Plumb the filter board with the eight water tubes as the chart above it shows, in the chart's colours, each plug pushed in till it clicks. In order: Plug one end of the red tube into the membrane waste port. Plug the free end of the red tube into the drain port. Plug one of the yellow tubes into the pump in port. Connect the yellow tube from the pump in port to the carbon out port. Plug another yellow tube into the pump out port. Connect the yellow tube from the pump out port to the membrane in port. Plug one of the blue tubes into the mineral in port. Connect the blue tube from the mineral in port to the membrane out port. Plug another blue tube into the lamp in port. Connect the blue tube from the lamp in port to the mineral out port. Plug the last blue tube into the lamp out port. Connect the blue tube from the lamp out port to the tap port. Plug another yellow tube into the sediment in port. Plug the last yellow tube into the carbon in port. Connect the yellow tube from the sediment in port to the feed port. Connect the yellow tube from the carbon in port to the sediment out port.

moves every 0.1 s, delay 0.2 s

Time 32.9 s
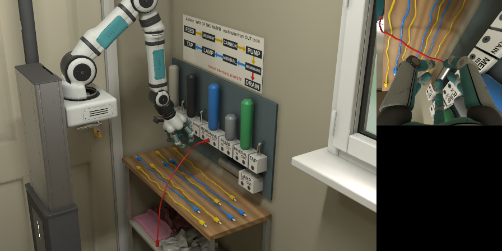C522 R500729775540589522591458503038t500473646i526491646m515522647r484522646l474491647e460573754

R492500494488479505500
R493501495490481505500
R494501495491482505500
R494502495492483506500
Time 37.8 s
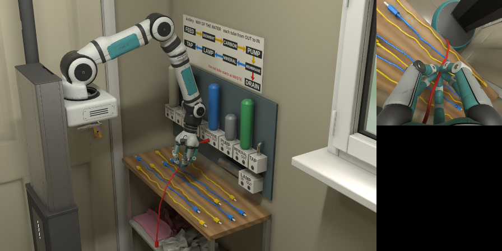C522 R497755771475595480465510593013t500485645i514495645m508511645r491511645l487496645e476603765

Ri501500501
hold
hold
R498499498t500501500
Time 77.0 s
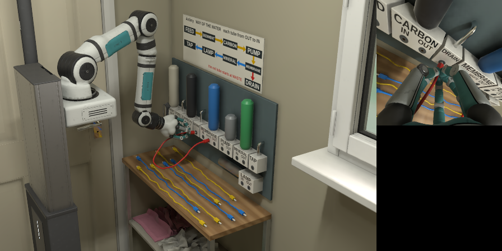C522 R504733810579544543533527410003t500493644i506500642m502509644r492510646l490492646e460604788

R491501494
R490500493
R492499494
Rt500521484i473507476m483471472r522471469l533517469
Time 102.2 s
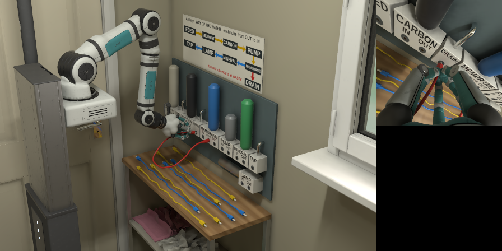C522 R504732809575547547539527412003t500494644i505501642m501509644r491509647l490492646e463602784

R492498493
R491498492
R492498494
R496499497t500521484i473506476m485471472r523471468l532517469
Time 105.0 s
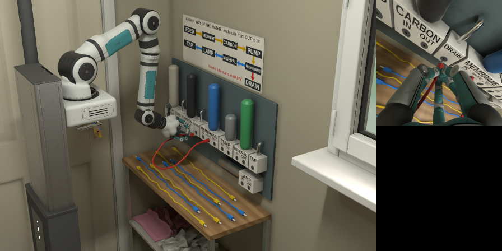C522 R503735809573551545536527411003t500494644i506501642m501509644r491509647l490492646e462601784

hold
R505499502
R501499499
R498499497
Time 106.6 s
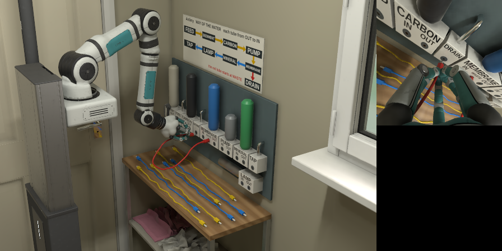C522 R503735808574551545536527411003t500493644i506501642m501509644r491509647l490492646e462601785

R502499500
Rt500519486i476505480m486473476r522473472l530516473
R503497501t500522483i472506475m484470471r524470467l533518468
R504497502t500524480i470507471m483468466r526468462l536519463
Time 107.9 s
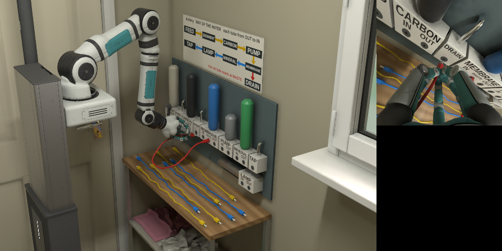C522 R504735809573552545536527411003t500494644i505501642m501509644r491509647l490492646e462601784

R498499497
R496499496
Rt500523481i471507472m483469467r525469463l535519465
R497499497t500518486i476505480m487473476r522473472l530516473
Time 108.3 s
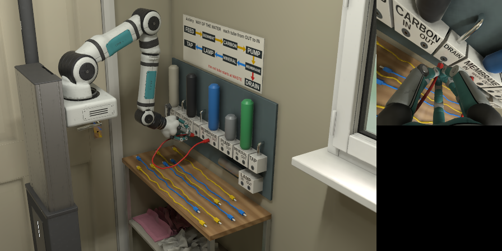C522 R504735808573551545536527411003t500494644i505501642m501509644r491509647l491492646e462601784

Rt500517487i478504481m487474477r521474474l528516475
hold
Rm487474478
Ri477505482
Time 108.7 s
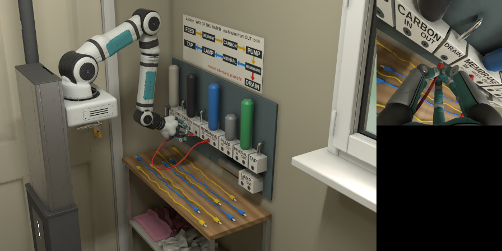C522 R502735808574551545536527411003t500493644i506501642m501509644r491509647l490492646e462602785

R501499500
R502499501
R503499501
R503498500
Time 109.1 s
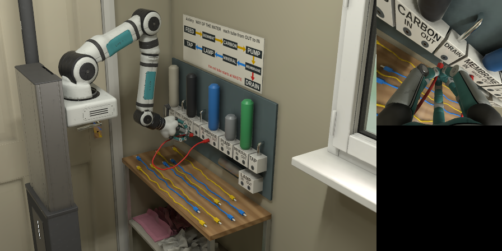C522 R503735808574551545536527411003t500493644i506501642m501509644r491509647l490492646e462602785

R503499500
R503499501t500520484i474506477m485472473r523471469l532517470
Rt500523482i471507473m483469468r525469464l535519466
Rt500525479i468508469m482467464r527467460l537520461
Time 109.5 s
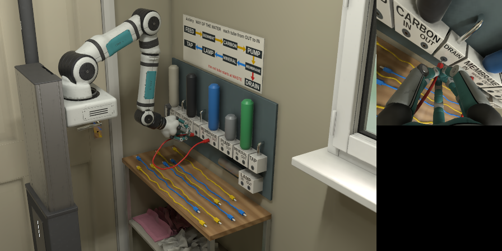C522 R503735809573551545536527411003t500493644i506501642m501509644r491509647l490492646e462602784

R503499499
R501500499
R501500500
R500499500
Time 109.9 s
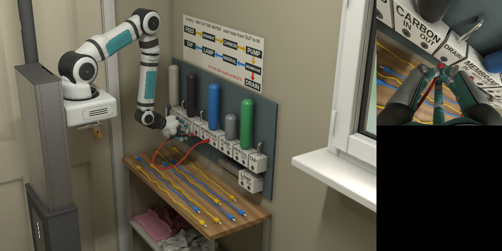C522 R503735808573551545536527411003t500494644i505501642m500509644r491509647l491492646e462601784

R500497499
hold
hold
R500499497
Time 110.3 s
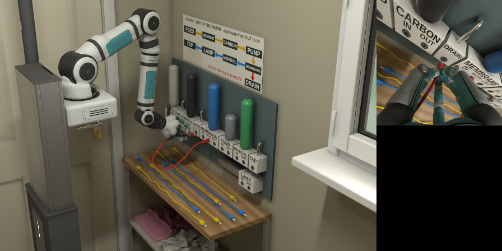C522 R503735809573551545536527411003t500494644i505501642m500509644r491509647l491492646e462601784

R501500498
R502500499t500523481i471507472m483469467r526469463l535519465
R502499500t500519486i476505480m487473475r522473472l530517473
R502499501t500521483i473506475m485470471r524470467l533518468
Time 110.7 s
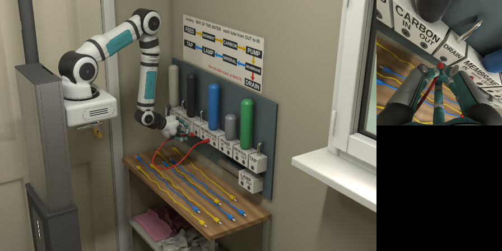C522 R504735808573551545536527411003t500494644i505501642m500509644r491509647l491492646e462602784

Rt500524480i470507471m483468466r526468462l536519463
R502500499t500525479i468507469m482467464r527467460l537520461
R501501499
hold
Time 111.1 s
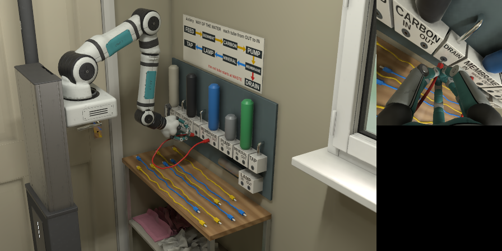C522 R504735808573551545536527411003t500494644i505501642m500509644r491509647l491492646e462601784

R499500500
R499500501
R499499500t500523481i471507472m483469467r526469463l535519465
R498498499t500519486i476505480m487473475r522473472l530517473
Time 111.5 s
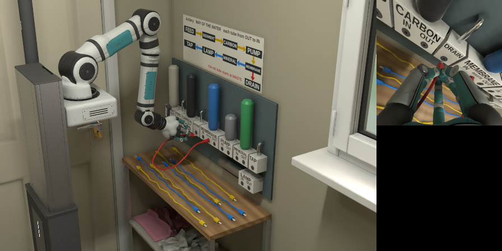C522 R503735809574551545536527411003t500494644i505501642m500509644r491509647l491492646e462602784

R499498499t500518487i477505481m487474476r522474473l529516474
R501498500t500517488i477504482m488474478r521474474l528516476
R502498501l529516475
R503499501t500519486i476505480m487473476r523473472l530517473
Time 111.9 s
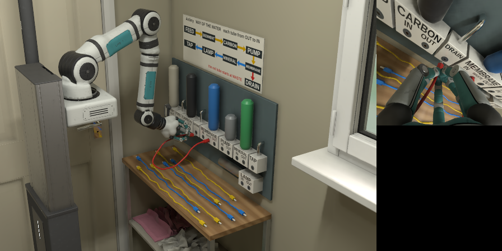C522 R503735809574551545536527411003t500493644i506501642m500509644r490509647l490492646e462602785

Rt500522483i473506475m485470471r525470467l533518468
R503499500t500524480i470507471m483468466r526468462l536519463
R502499499t500525479i468507469m482467464r527467460l537520461
R501498499
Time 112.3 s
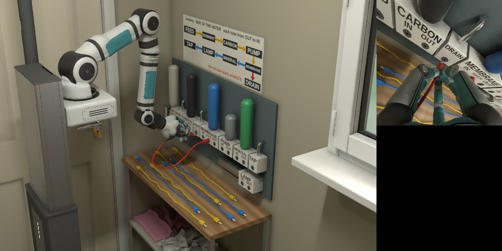C522 R503735809573551545536527411003t500494644i506501642m500509644r490509647l490492646e462602785

hold
R500497499
R501497498
hold
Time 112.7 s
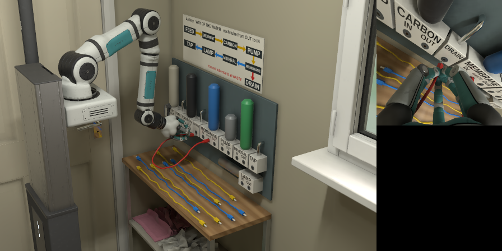C522 R503735809573551545536527411003t500494644i505501642m500509644r490509647l491492646e462601785

R500499497t500523482i471506473m484469468r525469464l535519466
R501499498t500525479i469507469m482467464r527467460l537520461
R501500499t500523481i471507472m484469467r526469463l535519464
R502499500t500519486i476505480m487473476r523473472l530517473
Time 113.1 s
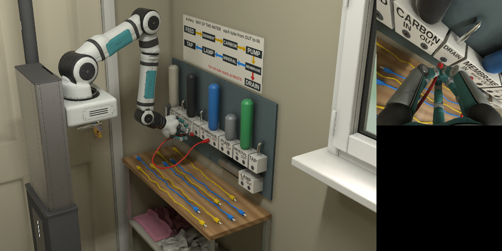C522 R503734809573551545536527411003t500494644i505501642m500509644r490509647l491492646e462601784

Rt500521484i473506476m485470471r525471467l533518469
R502500501t500524480i470507471m483468466r526468462l536519463
R502500500t500525479i469507469m482467464r527467459l537520461
R502499498
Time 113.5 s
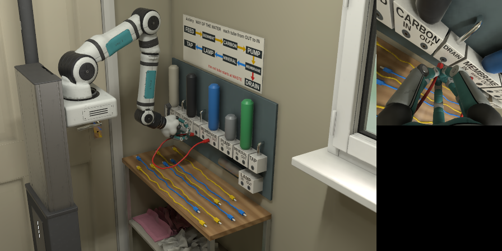C522 R503734809573551545536527411003t500494644i505501642m500509644r490509647l491492646e462601784

hold
R501500498
R501501497
R501500498
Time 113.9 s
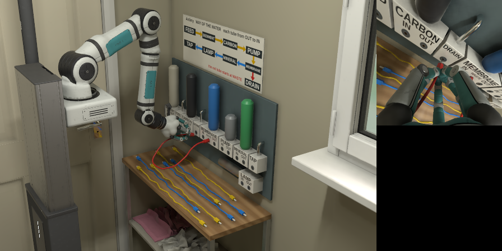C522 R504734808573551545536527411003t500494644i505501642m500509644r490509647l491492646e462601784

R501499500t500523481i471507472m484469467r526469463l535519465
Rt500519486i476505480m487473476r523473472l530517473
R502499500t500521484i473506476m485470471r525471467l533518469
R502499501t500524481i470507471m483468466r526468462l536519464
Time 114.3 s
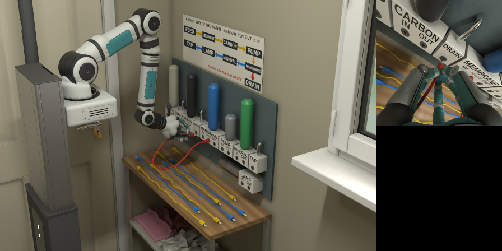C522 R504735808574551545536527411003t500494644i505501642m500509644r490509647l491491646e462601784

Rt500525479i469507469m482467464r527467459l537520461
hold
R501500499
R501501500
hold
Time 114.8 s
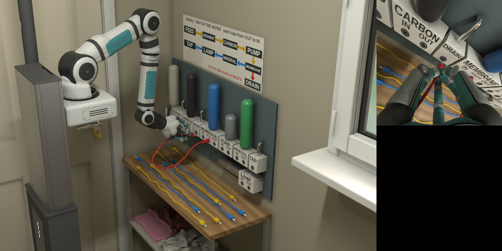C522 R504735808573551545536527411003t500494644i505501642m500509644r490509647l491491646e462601784

R500500499
R500500499
R499500500
R498500500t500522482i472506474m484469469r526470465l534519466
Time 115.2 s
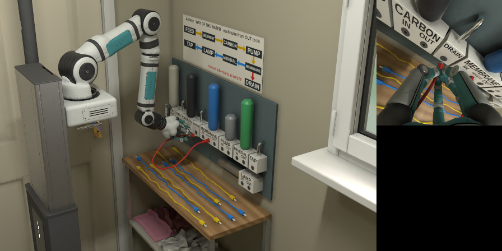C522 R504735808574551545536527411003t500494644i505501642m500509644r490509647l491491646e462602784

R500499500t500522483m485470470r525470466l534518467
Rt500517488i478504482m488474478r522475474l528516476
R502498500t500519486i476505480m487473476r523473472l530517473
R503499500t500521484i473506476m485470471r525471467l533518469
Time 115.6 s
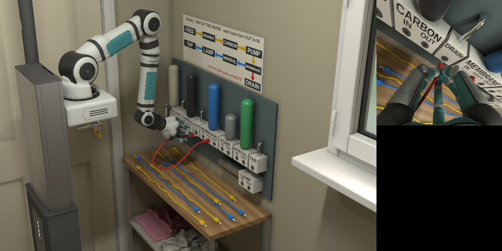C522 R503736809574551545536527411003t500494644i505501642m500509644r490509647l491491646e462602785

R503499499t500524480i470507471m483468466r527468462l536519463
Rt500525479i469507469m483467464r527467459l537520461
R501499500
R500499501
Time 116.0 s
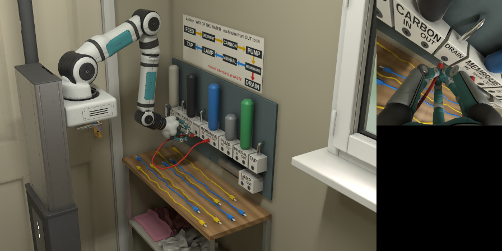C522 R503736809573551545536527411003t500494644i505501642m500509644r490509647l491491646e463602784

hold
R499498500
R499498501
R499498500
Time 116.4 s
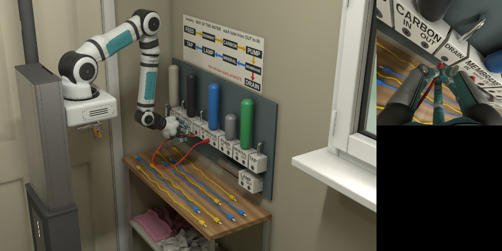C522 R503736809573551545536527411003t500494644i505501642m500509644r490509647l491491646e462602785

R498497500t500522482i472506474m484469469r526470465l534519466
R499498499t500525479i469507469m483467464r527467460l537520461
R501499499t500521484i474505477m486471472r525471468l532518470
R503500499t500517488i478504482m488474478r522475474l528516476
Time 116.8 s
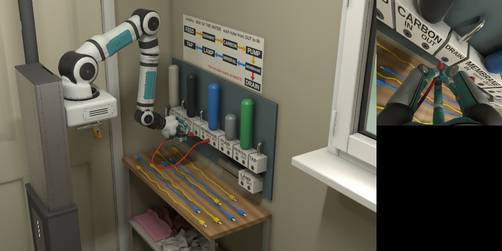C522 R503735809574551545536527411003t500494644i505501642m500509644r490509647l491491646e461602785

R503499500t500518486i476505480m487473476r523473472l530517473
Rt500521484i473506476m485470471r525471467l533518469
R503499500t500524480i470507471m483468466r527468461l536519463
R502499499t500525479i469507469m483467464r528467459l537520461
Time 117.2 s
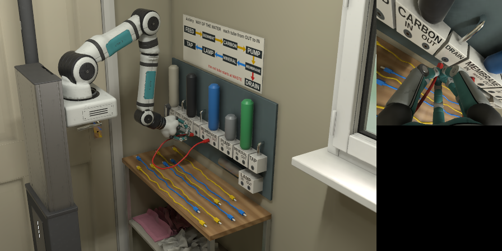C522 R503735809573551545536527411003t500494644i505501642m500509644r490509647l491491646e462602785

R502498499
R501498499
R500497498
R501497498
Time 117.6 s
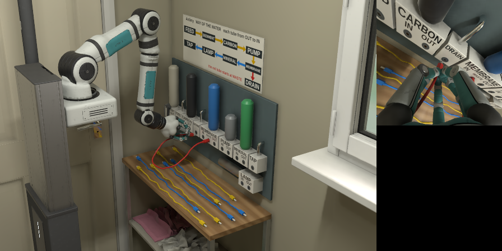C522 R503735809573551545536527411003t500494644i505502642m500509644r490509647l491491646e462601785

R500498498t500523481i471506472m484468467r526469463l535519464
Rt500518486i476505480m487473476r523474472l530517473
R500499499t500518487i477504481m488474477r523474473l529517474
R501499499t500517487i478504482m488474478r522475474l528516475
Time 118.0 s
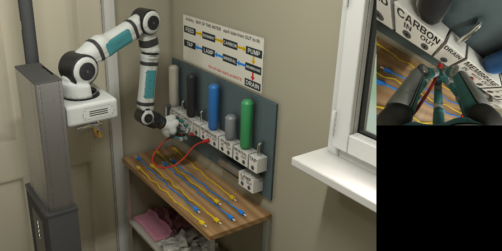C522 R503734809573551545536527411003t500494644i505502642m500509644r490509647l491491646e462601785

R502499500
Rt500520485i474505478m486472473r524472469l532518471
R503499500t500523482i471506473m484469468r526469464l535519466
Rt500525479i469507469m483467464r528467459l537520461
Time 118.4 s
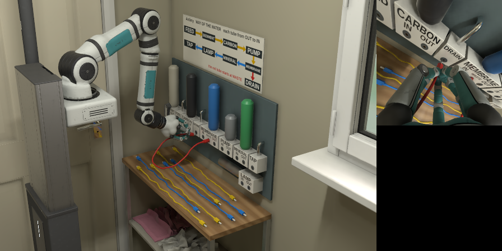C522 R503734809573551545536527411003t500494644i505501642m500509644r490509647l490491646e462601784

R502498499
R502498498
R502499498
R501499497
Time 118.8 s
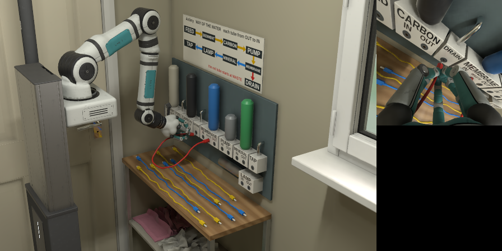C522 R503734809573551545536527411003t500494643i505502642m499509644r490509647l491491646e462601784

R501499497
hold
R500500497t500522482i472506473m485469468r526470464l534519466
R500500498t500525479i469507469m483467464r528467459l537520461
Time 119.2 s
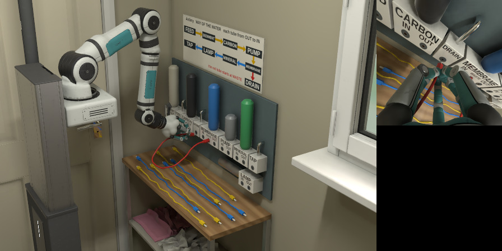C522 R504734808573551545536527411003t500494643i505502642m499509644r490509647l491491646e462601784

R501500500t500523481i471506472m484468467r527469463l535519465
R502499501t500518487i477504481m488473476r523474472l529517474
Rt500518486i476504480l530517473
Rt500521484i473505476m486470471r525471467l533518469
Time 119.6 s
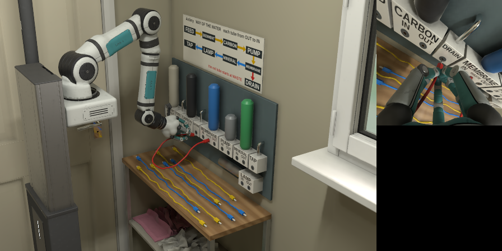C522 R504734808574551545536527411003t500494643i505502642m499509644r490509647l491491646e462601784

Rt500524480i470506471m484468466r527468461l536520463
R501500499t500525479i469507469m483467464r528467459l537520461
R502500498
R501501498
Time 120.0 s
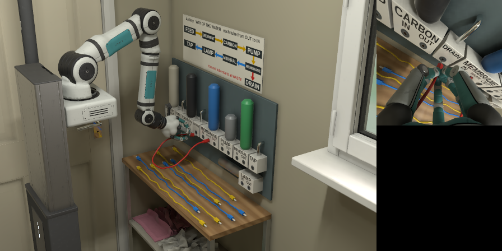C522 R504734808573551545536527411003t500494643i505502642m499509644r490508647l491491646e462601784

R500501498
R500500499
Rt500523482i471506473m484468468r527469463l535519465
R499500499t500518486i476504480m488473475r523474471l530517473
